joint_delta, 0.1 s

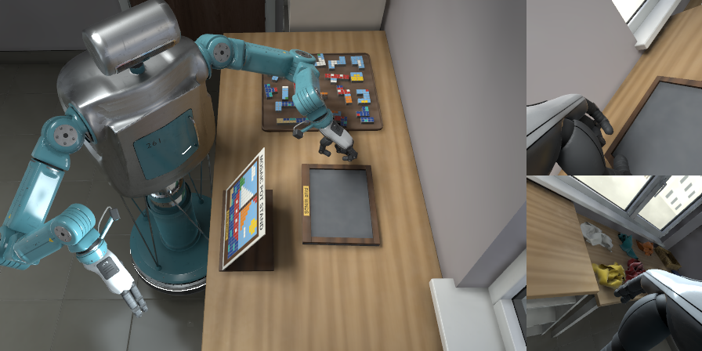R joints 48 56 -13 124 56 -101 36, 474 -329 230, 0 0 -100, 100 0 0, 96, tips 15 -12 123, 21 106 124, 4 106 125. L joints 37 58 -20 125 36 -100 62, 478 368 148, 1 0 -100, -87 -49 -1, 20, tips 17 -22 107, 17 -72 108, 6 -44 74. Torso joints 288. Base. Camera 1015 -354 1299, -45 36 -82, 65 76 -2

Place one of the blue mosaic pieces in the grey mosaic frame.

R500500499500499500500500 L362580590543505499611501t501501500i500500500m500499500 B500500500
